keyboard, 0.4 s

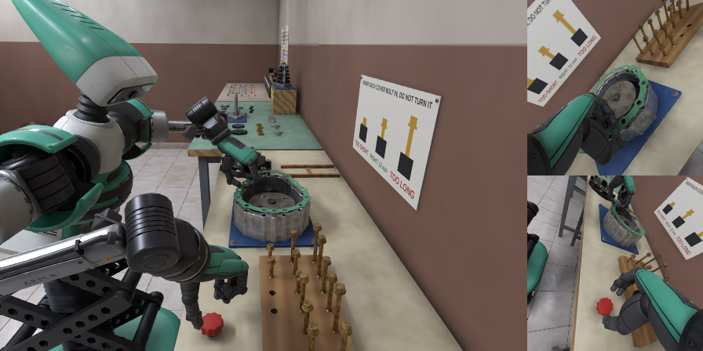R -78 376 380, 0 100 -1, 47 1 88, 46, tips 15 16 125, 24 77 126, 6 77 125, -10 40 66, -21 39 60. L -49 349 758, 5 100 1, -95 4 30, 1, tips 18 -35 106, 19 -56 108, 6 -45 65, -10 -42 58, -21 -41 53. Base. Camera 429, 0 38 92, 100 -1 0

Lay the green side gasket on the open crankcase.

R> x1 L> f7 s1 x1 ring -1 -1 -1
